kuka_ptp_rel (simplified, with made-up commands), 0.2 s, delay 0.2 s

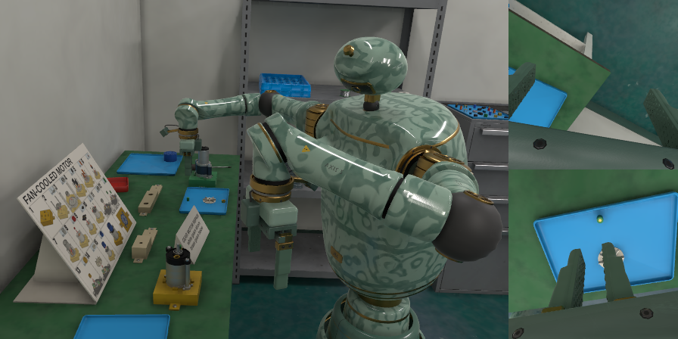R joints 102 88 -94 89 -122 103 -13, 424 -577 124, -1 0 -100, -31 -95 0, 19. L joints 116 58 -86 108 148 -128 98, 480 287 269, 0 0 -100, 0 100 0, 110. Torso joints 234. Base. Camera 749 907 672, -34 -88 -33, -94 34 5

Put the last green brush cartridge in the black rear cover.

R: PTP_REL {A1 -2.55, A2 -0.93, A3 -1.00, A4 -1.49, A5 2.46, A6 -4.38, A7 1.35}
L: PTP_REL {A1 0.03, A2 0.05, A3 0.00, A4 0.08, A5 0.02, A6 0.00, A7 0.03}
